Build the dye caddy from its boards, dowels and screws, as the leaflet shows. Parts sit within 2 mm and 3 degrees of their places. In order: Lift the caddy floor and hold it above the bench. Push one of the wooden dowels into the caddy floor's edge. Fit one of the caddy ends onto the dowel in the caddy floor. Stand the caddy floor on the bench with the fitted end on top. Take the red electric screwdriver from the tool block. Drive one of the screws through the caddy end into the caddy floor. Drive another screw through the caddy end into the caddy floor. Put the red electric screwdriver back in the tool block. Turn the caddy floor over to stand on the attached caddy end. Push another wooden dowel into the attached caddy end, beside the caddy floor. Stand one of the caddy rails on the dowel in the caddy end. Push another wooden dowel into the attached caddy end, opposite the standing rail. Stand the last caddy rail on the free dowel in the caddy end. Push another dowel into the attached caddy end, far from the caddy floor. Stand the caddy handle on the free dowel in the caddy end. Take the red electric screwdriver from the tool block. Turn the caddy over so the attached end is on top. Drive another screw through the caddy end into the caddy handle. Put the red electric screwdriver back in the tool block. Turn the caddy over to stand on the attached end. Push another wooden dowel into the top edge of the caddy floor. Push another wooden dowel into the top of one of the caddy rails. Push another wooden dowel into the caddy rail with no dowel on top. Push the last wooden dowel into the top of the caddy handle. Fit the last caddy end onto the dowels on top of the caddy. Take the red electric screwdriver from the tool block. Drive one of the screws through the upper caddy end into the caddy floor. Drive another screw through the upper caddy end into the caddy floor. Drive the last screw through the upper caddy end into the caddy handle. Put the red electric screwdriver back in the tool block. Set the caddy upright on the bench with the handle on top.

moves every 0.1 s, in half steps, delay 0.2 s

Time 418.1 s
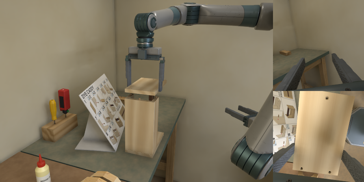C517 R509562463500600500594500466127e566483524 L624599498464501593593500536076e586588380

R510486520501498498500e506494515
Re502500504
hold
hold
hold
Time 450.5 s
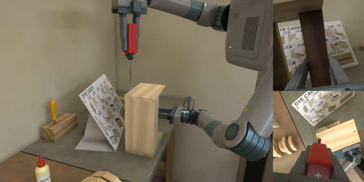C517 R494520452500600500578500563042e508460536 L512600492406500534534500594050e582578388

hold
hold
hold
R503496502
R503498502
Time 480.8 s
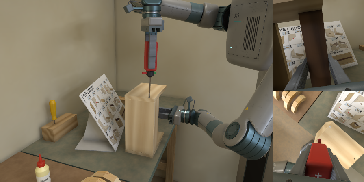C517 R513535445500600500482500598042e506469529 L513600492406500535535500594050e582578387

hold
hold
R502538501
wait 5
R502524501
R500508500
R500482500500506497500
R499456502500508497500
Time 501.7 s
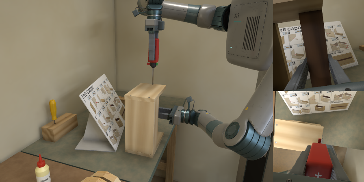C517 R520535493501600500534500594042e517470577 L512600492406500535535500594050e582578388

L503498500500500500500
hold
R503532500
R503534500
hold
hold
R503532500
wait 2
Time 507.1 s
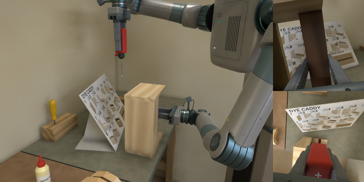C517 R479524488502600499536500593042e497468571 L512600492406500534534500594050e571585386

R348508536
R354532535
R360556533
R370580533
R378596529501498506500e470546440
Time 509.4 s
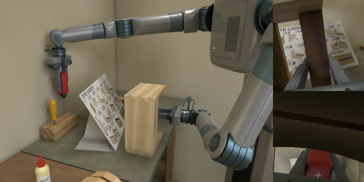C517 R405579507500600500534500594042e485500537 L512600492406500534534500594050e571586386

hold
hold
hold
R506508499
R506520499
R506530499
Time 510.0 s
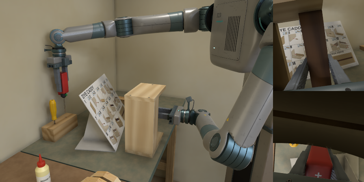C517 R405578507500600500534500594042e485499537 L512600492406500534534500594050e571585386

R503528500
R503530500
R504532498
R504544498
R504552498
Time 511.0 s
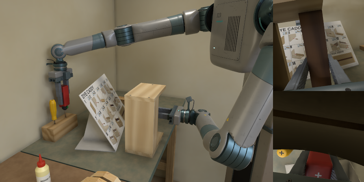C517 R405597507500600500534500594042e485510530 L512600492406500534534500594050e571585386

hold
hold
hold
R506498499502500501520
hold
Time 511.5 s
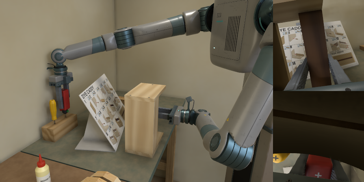C517 R405601507500600500534500594042e486512526 L512600492406500534534500594050e571585386

hold
hold
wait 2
R506492499
R507478498
R507458498
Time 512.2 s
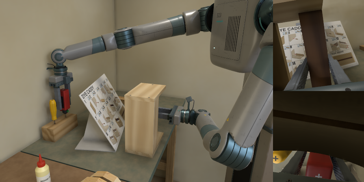C517 R404601507500600500534500594062e486513526 L512600492406500534534500594050e571585386

R507422500e496454539
R509392502e494436545
R507374500e494426538
R510376497
R507400498
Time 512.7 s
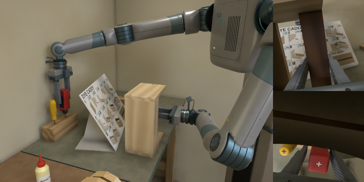C517 R405590507499600501534500594062e485505533 L512600492406500535535500594050e571585386

R507430498
R506462499
hold
hold
hold
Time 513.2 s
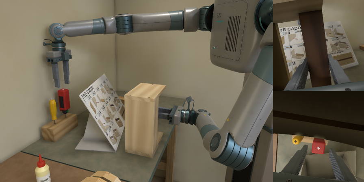C517 R405571507499600500534500594062e485494539 L512600492406500534534500594050e571585386

hold
L503484500
L503472500503500500500
L503458500510500497500
L502450497512500497500
L501442496521500496500
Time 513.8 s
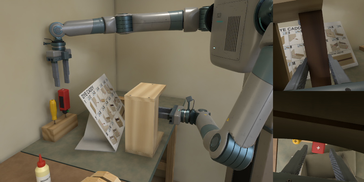C517 R405570507500600500534500594062e485494539 L512599492406500535535498594050e571585386

L500430493528500493500e491492488
L499428492533500490500e491492488
L498432489533500490500e492494487
R504498498 L500440487534500491500e497496488
L498444486534500491500
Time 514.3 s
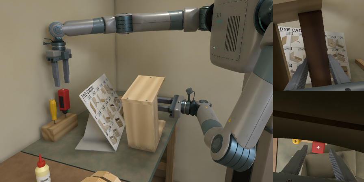C517 R405570507500600500534500594062e485494539 L512587492406501535533473590050e572585384

L499450484534500491500
L498456483534500491500
L499466482533500490500
L496470479534500488500
L497476478534500488500e504498478
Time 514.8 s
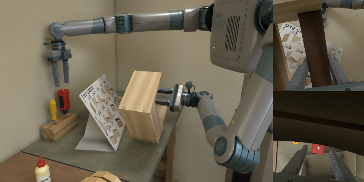C517 R405570507500600500534500594062e485494539 L511576489406500535529441576050e573585381

L495482476536500489500e504498478
L495490476536500489500e510498477
L494496475536500489500e514498475
L495502474536500489500e518498473
L494508471535500486500e519498474
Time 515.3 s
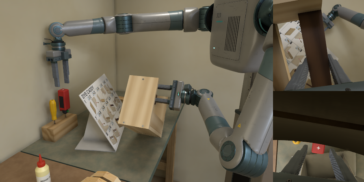C517 R405570507500600500534500594062e485494539 L509573484407500536520417552050e577586377

L493516470535500486500e520498473
L494522471537500488500e522498474
L493528470537500488500e522498474
L494532471535500486500e524498475
L495528474530500487500e518498479
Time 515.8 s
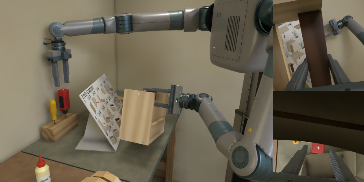C517 R405570507500600500534500594062e485494539 L507576479407499537510403523050e582586371

L498526479522498491500e514500485
L500522487514498495500
L500520493
L502512497
hold
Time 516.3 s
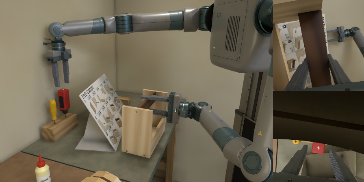C517 R405570507500600500534500594062e485494539 L506583474407499536501400500050e587586367

hold
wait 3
L501492498
hold
hold
L503494500
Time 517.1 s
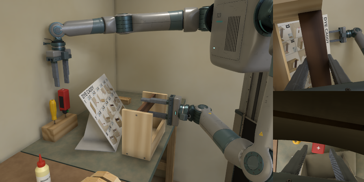C517 R405570507500600500534500594062e485494539 L506586474407499536501400500050e588586367

L503496500
L503498500
L503500500
hold
L504498498
L504498498
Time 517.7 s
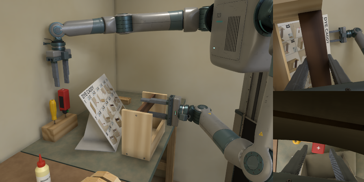C517 R405570507500600500534500594062e485494539 L505586474407499536501400500050e588586367

L504500498
L503500500
L503500500
L503494500
L504494498
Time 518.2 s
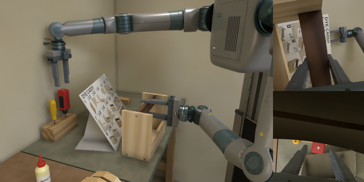C517 R405570507500600500534500594062e485494539 L506587474407499536501400500050e588586367

hold
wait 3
L501498498502500501526
hold
hold
hold
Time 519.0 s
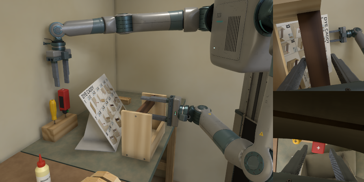C517 R405570507500600500534500594062e485494539 L505586474407498536502400500076e588586367

hold
hold
L507498498
L518498493
L535498486
L556500479
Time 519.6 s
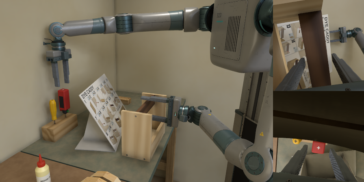C517 R405570507500600500534500594062e485494539 L506587474407498536502400500076e588586367

L570498473
L592498464e558494459
L610498457e570490450
L625500453e581484445
L630500450e588480446
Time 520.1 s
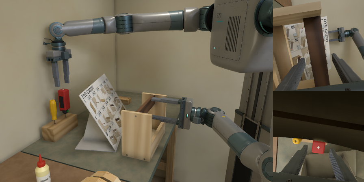C517 R405570507500600500534500594062e484494539 L520587468407499536501400500076e597586362

L626500452e586476449
L616500455e578476453
L591498465e556480465
L562498477
L531498488
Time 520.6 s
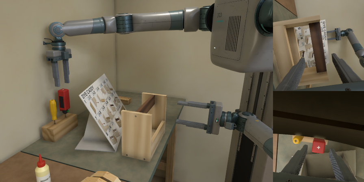C517 R405570507500600500534500594062e484494538 L547587458407499536501400500076e616582350

hold
L504498501
hold
hold
hold
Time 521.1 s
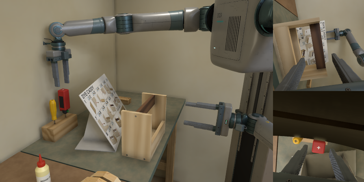C517 R405570507500600500534500594062e484494538 L552587456407499536502400500076e621580347

hold
hold
L502500501
hold
hold
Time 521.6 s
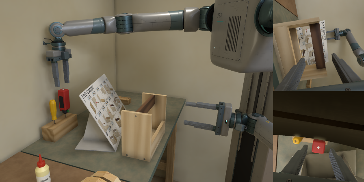C517 R405570507500600500534500594062e484494538 L552587456407498536502400500076e621580348

hold
hold
hold
hold
hold
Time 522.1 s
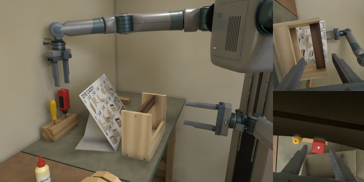C517 R405570507500600500534500594062e484494538 L552587456407498536502400500076e621580348

done
